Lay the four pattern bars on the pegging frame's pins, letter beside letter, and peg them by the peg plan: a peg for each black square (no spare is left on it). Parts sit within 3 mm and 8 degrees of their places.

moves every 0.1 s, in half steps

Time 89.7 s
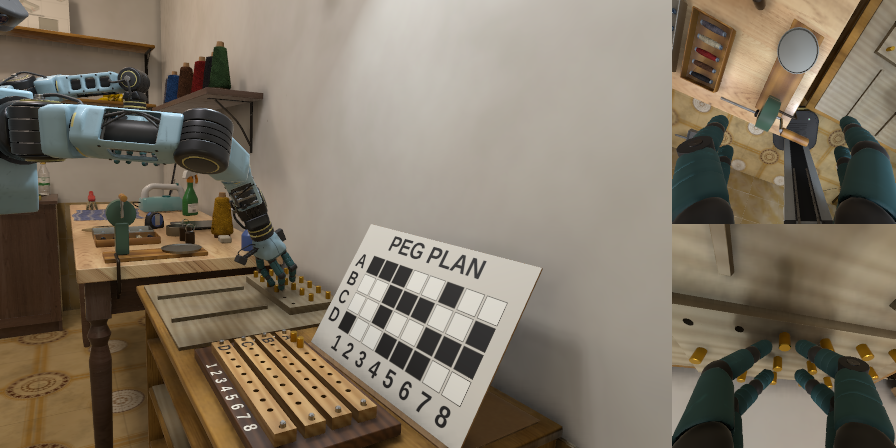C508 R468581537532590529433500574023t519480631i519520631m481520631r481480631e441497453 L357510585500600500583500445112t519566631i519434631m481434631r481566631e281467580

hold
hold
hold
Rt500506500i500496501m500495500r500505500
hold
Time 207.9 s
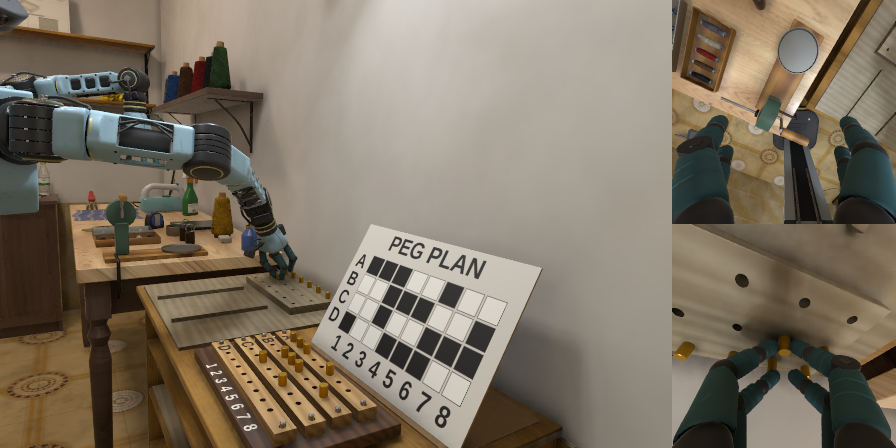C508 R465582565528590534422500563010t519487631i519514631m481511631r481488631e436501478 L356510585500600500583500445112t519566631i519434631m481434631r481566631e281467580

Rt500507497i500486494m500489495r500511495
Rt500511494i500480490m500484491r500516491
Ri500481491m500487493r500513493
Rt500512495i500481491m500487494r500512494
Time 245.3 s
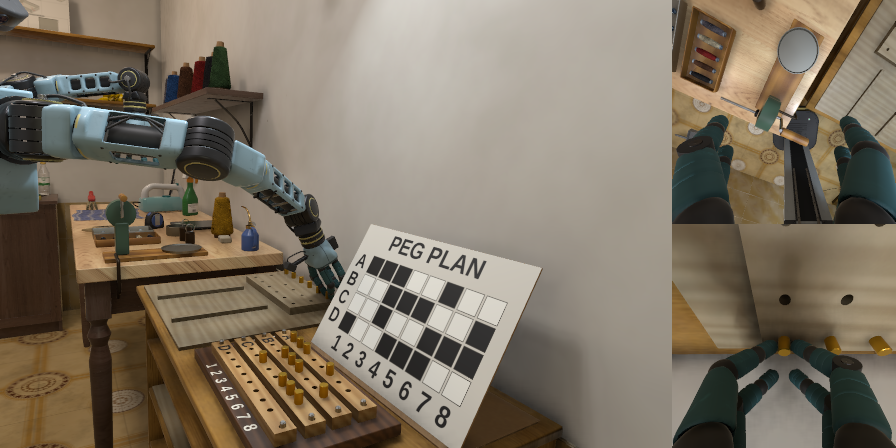C508 R501583527537590522449500586012t518486631i519515631m481513631r481487631e441500457 L357510585500600500583500445112t519566631i519434631m481434631r481566631e281467580

Rt500503499i500495499m500496499r500503499
Rt500506497i500491496m500492496r500508497
Rt500507496i500488494m500490495r500510495
Rt500506497r500508496
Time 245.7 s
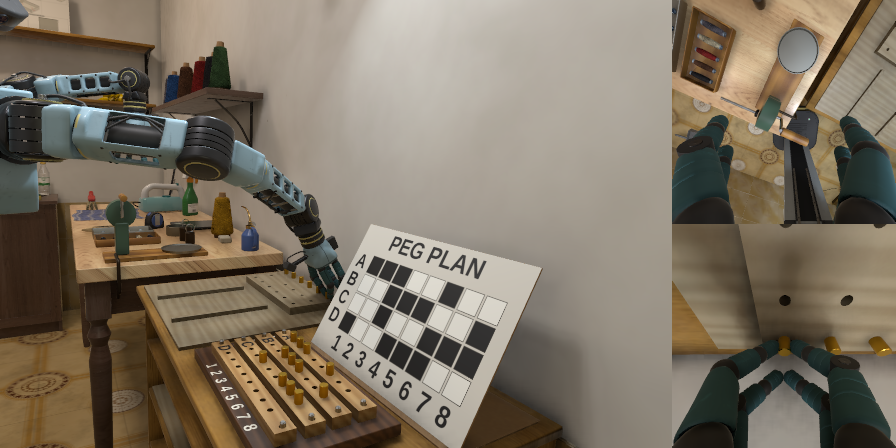C508 R501583527537590522449500586008t518488630i519513631m481506629r481493629e441500457 L357510585500600500583500445112t519566631i519434631m481434631r481566631e281467580

Rt500505499i500491497m500496499r500503499
Ri500491497
hold
Rt500506498
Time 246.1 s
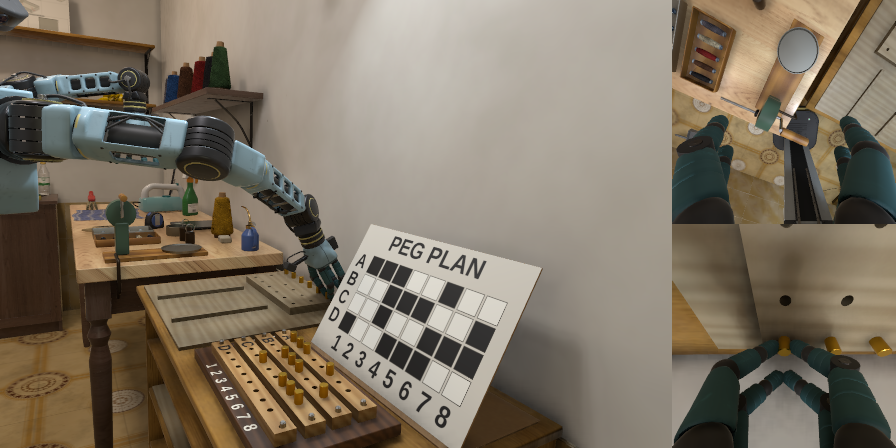C508 R501583527537590522449500586008t518488631i519513631m481506629r481492629e441500457 L357510585500600500583500445112t519566631i519434631m481434631r481566631e281467580

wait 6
Rt500503499i500495498m500498499r500502499
Rt500499500i500499500m500501500r500501500
Rt500498500i500502500m500502500r500498500
Rt500496500i500504500m500504500r500495500
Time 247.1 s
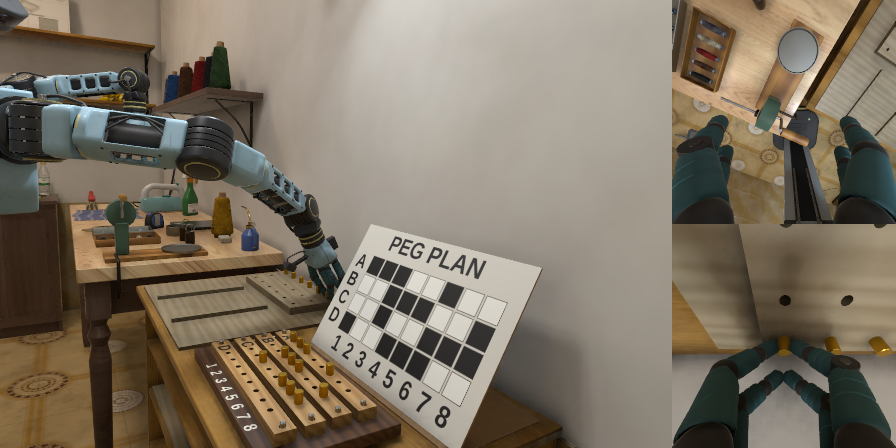C508 R501583527537590522449500586011t518487631i519514631m481507629r481492629e441500457 L357510585500600500583500445112t519566631i519434631m481434631r481566631e281467580

Rt500495500i500506500m500508501r500493501
Ri500506500m500509501r500493501
Ri500505500
Ri500504500m500505501r500496501
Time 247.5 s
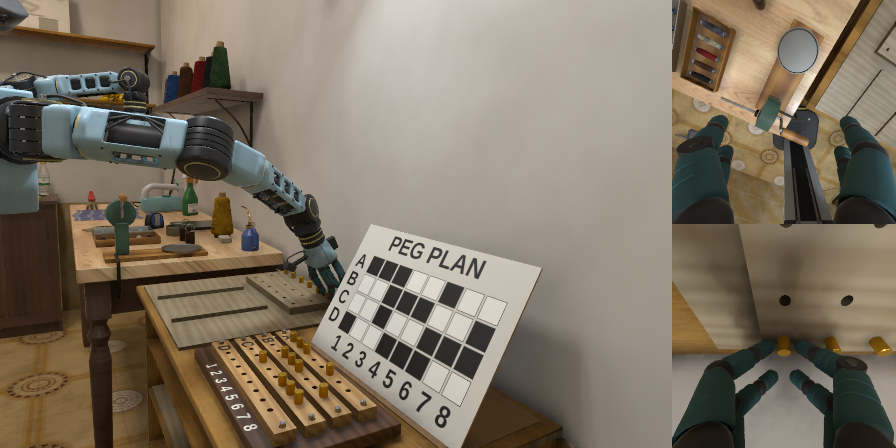C508 R501583527537590522449500586021t518482631i519519631m481515630r481485630e441500457 L357510585500600500583500445112t519566631i519434631m481434631r481566631e281467580

Ri500501500
R496496498i500499500
Rt500505500i500495500m500496501r500504501
hold
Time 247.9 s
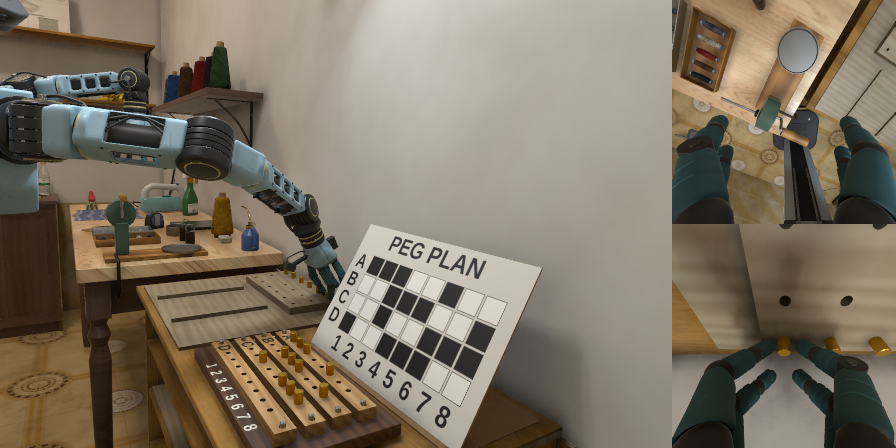C508 R501582527537590522449500586018t518484631i519518631m481516631r481484631e441500457 L357510585500600500583500445112t519566631i519434631m481434631r481566631e281467580

R496498498t500505500i500495500
Rt500505500i500495500m500495500r500505500
Ri500495500
Rt500501500i500495500
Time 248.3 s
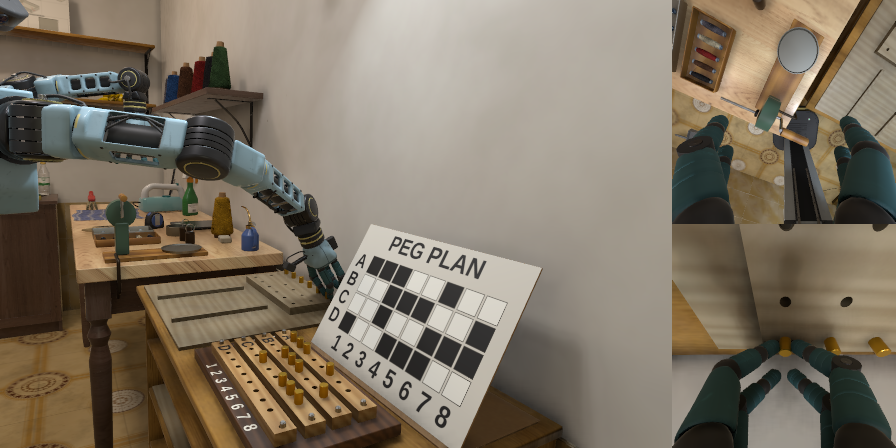C508 R500583527537590522449500586010t518488632i519515632m481511631r481489631e441500457 L357510585500600500583500445112t519566631i519434631m481434631r481566631e281467580

Rt500504498i500493497m500494497r500506497
Rt500505498m500494497r500506497
hold
Rt500507497i500491496m500494497r500506497
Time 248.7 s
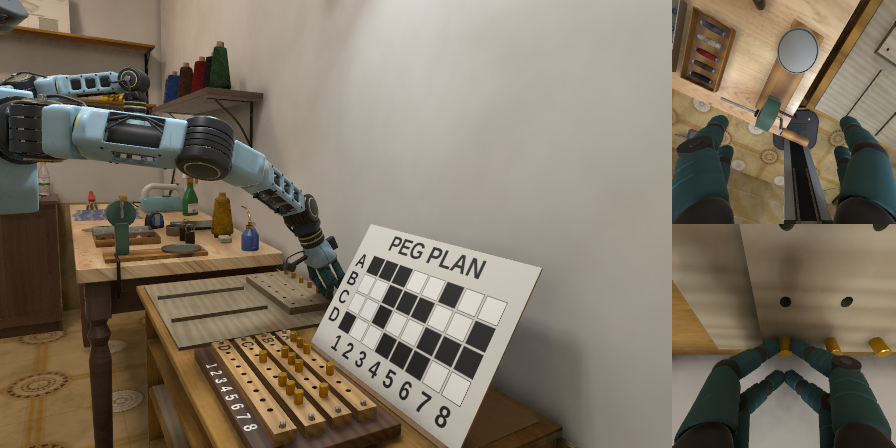C508 R500583527537590522449500586009t518489631i519514631m481507629r481493629e441500457 L357510585500600500583500445112t519566631i519434631m481434631r481566631e281467580

Rt500508496i500488495m500492496r500508496
Rt500509496i500487495m500491496r500509496
Rt500509496i500485494m500490496r500510496
Rt500510495i500483492m500488494r500512494
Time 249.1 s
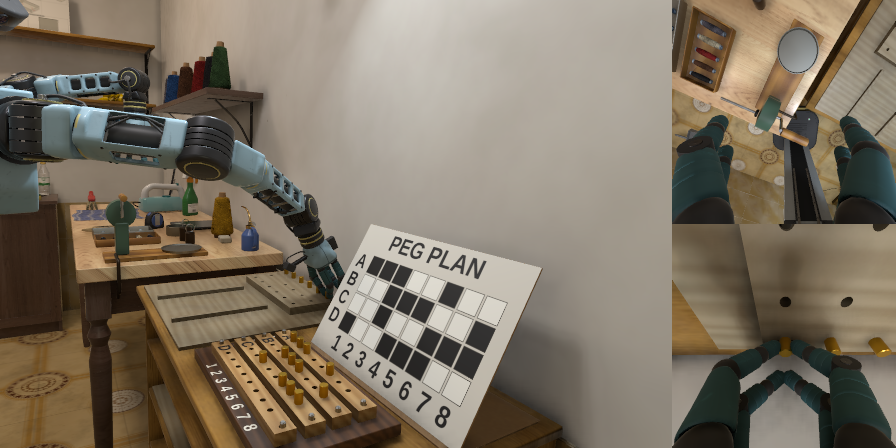C508 R500583527537590522449500586008t518490630i519514631m481506629r481494629e441500457 L357510585500600500583500445112t519566631i519434631m481434631r481566631e281467580

R496496500
R496486500t500510496
R496474500
R498456498t500511495i500482491m500487493r500513493
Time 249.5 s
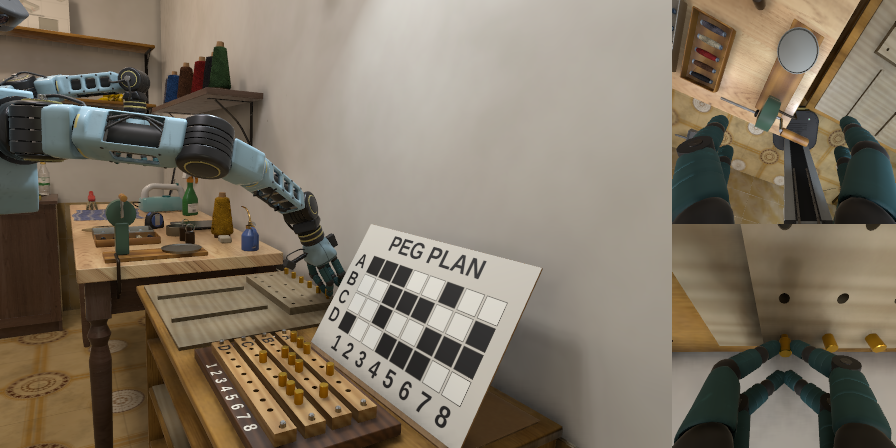C508 R500580527538590522449500586007t518490630i519513630m481506629r481494629e441499456 L357510585500600500583500445112t519566631i519434631m481434631r481566631e281467580

R496442494500502500500i500482492e502472484
R488426478500510500500t500511495
R475420455500518500500
R462434423500524500500
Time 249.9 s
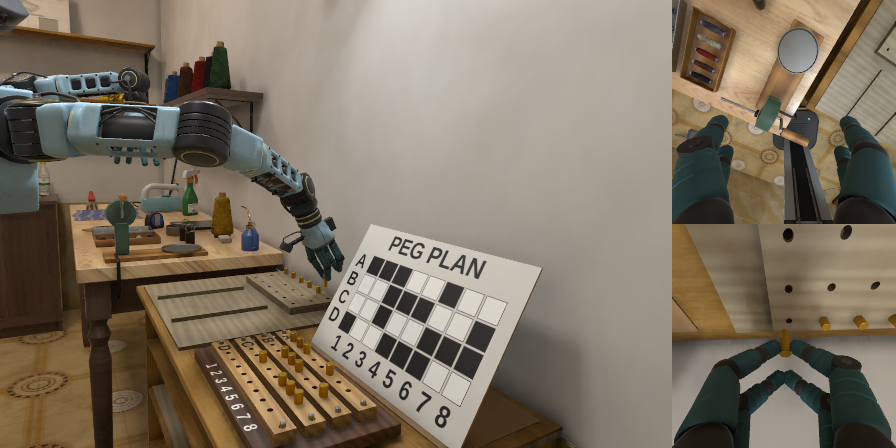C508 R498569522539590520454500589007t518490630i519513630m481506629r481495629e441494450 L357510585500600500583500445112t519566631i519434631m481434631r481566631e281467580

R452456397500528500500
R443476379500528500500
R441490373500530500500
R439496373500530500500
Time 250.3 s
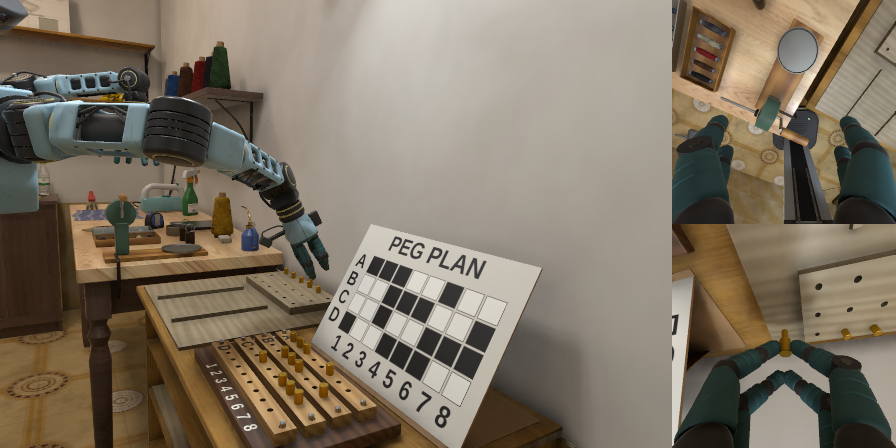C508 R490565503542590514469500595007t518490630i519513630m481506629r481495629e438494430 L357510585500600500583500445112t519566631i519434631m481434631r481566631e281467580

R439500373498530502500
R439498371498530502500e438534395
R439500371498530502500e428540397
R439500371500530502500e418538402
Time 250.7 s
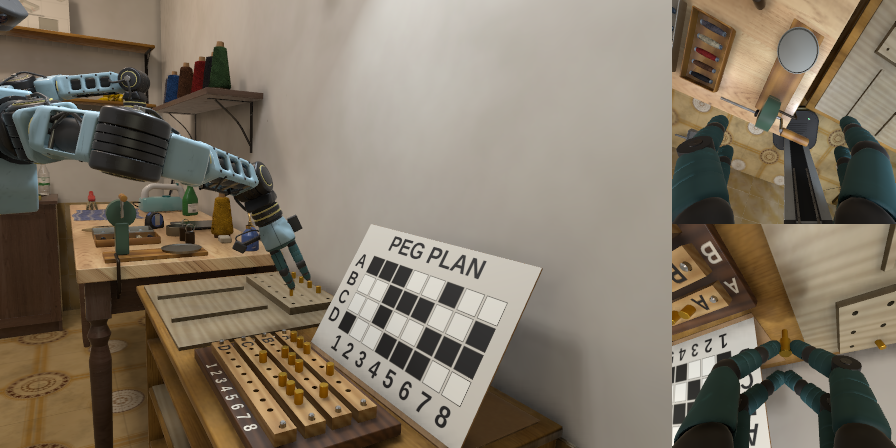C508 R480565482544590507485500599007t518490630i519513630m481506629r481495629e428499411 L357510585500600500583500445112t519566631i519434631m481434631r481566631e281467580

R439500373500530502500e410536410
R439500371498530500500
R439500371498530500500
R439500371498530500500
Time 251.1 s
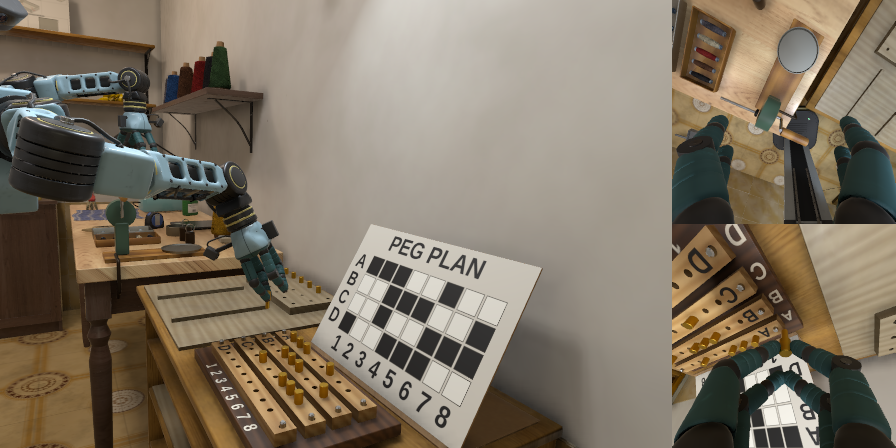C508 R471565461544590500502499600007t518490630i519513630m481506629r481495629e411505396 L357510585500600500583500445112t519566631i519434631m481434631r481566631e281467580

R439502371498530502500e383508438
R441506375498530502500e383502448
R448514385498528500500e391502462
R460524413498522500500
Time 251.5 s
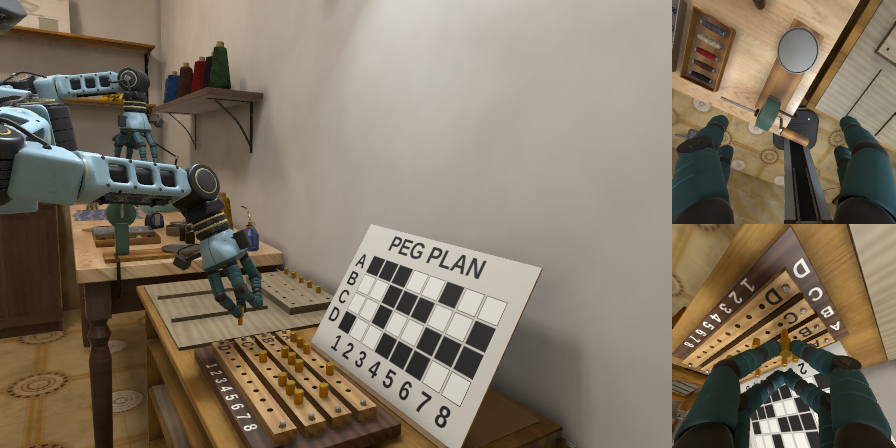C508 R462566441543590493518499598007t518490630i519513630m481506629r481495629e392506387 L356510585500600500583500445112t519566631i519434631m481434631r481566631e281467580

R473532443498516500500
R485530472
R492526488
R496516496
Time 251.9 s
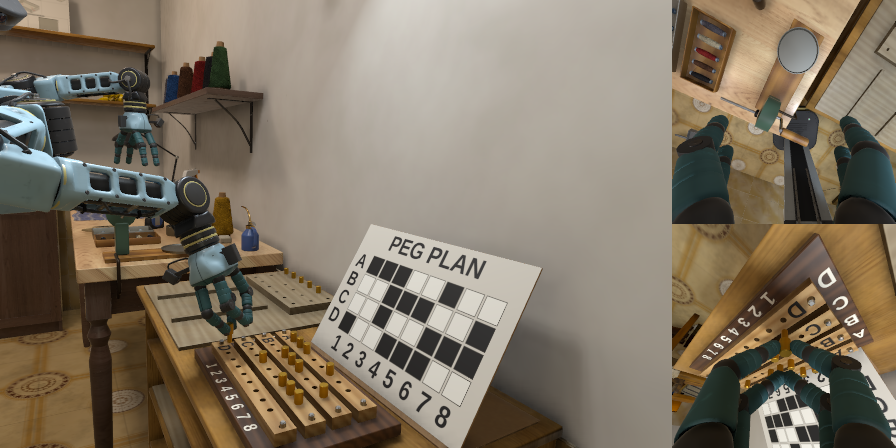C508 R460571436543590490523500597007t518490630i519513630m481506629r481495629e386506385 L357510585500600500583500445112t519566631i519434631m481434631r481566631e281467580

R496508498
R498502498
hold
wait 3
R496500500
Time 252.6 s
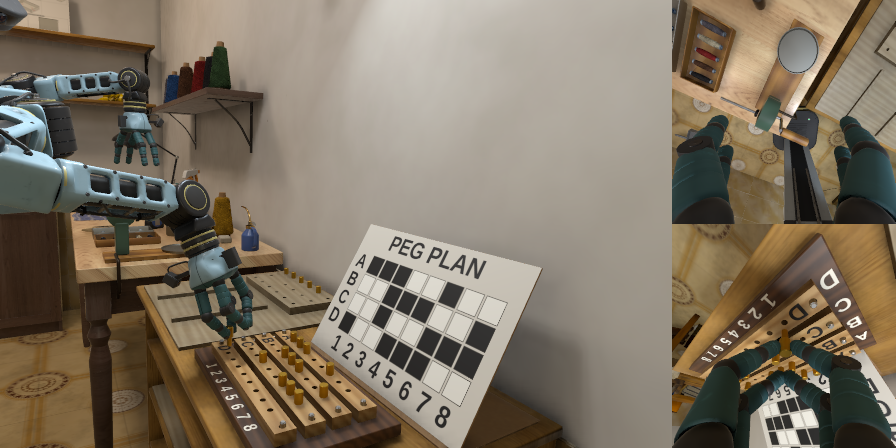C508 R460572435543590490523500597007t518490630i519513630m481506629r481495629e386506385 L357510585500600500583500445112t519566631i519434631m481434631r481566631e281467580

R496504500
R496508498
R498510498
R498512500
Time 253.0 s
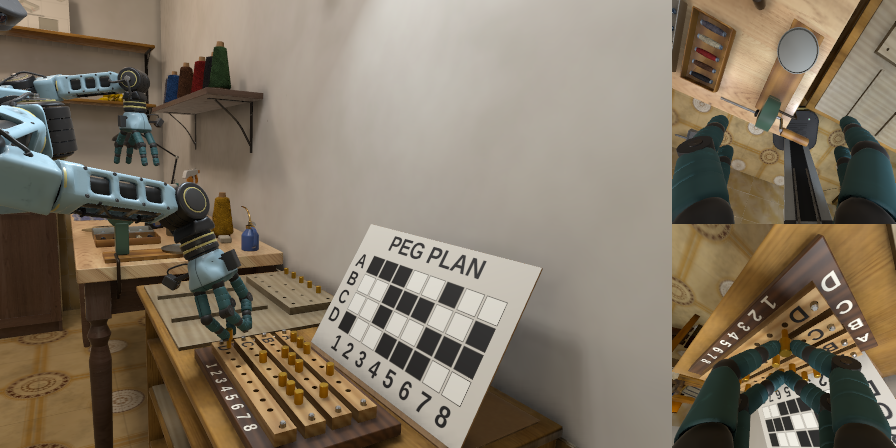C508 R460574435543590490523500597007t518490630i519513630m481506629r481495629e386506385 L357510585500600500583500445112t519566631i519434631m481434631r481566631e281467580

R498512500
R498510500
R496510500
R496510498
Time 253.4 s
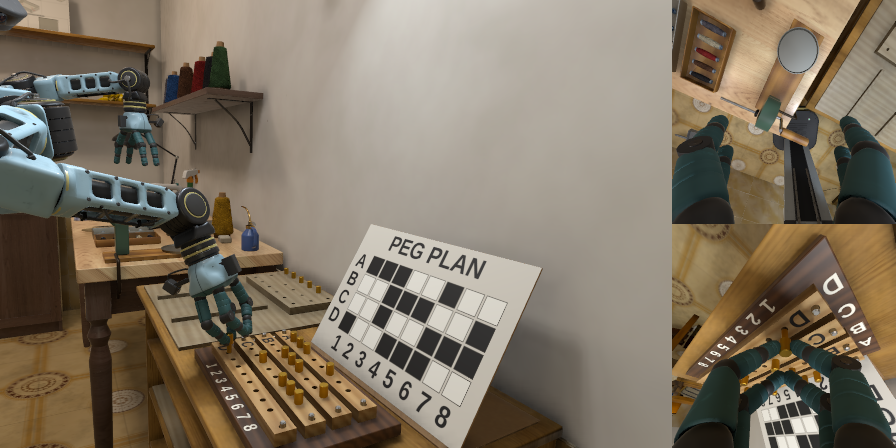C508 R460576435543590490523500597007t518490630i519513630m481506629r481495629e387506386 L357510585500600500583500445112t519566631i519434631m481434631r481566631e281467580

R496512498
R498512498
R498512500
R498510500
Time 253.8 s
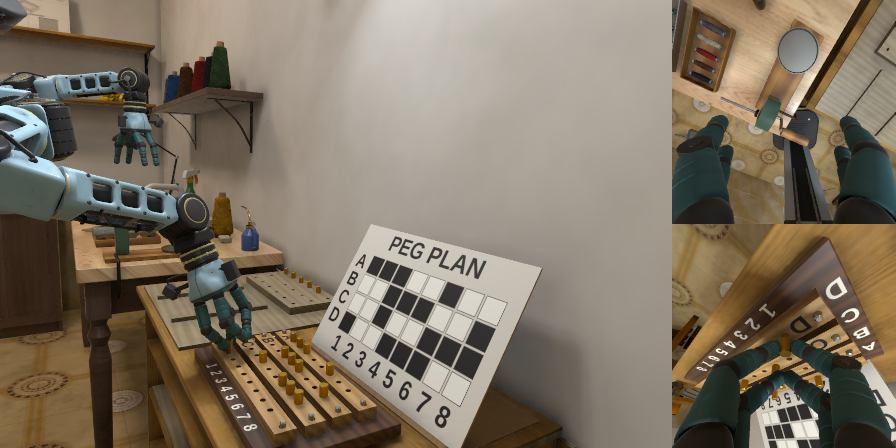C508 R459578435543590490523500597007t518490630i519513630m481506629r481495629e387506386 L357510585500600500583500445112t519566631i519434631m481434631r481566631e281467580

R498510500
R498508500t500505498i500490496m500493497r500506497
Rt500501500i500501500m500501500r500501500
Rt500498500i500502500m500502500r500498500
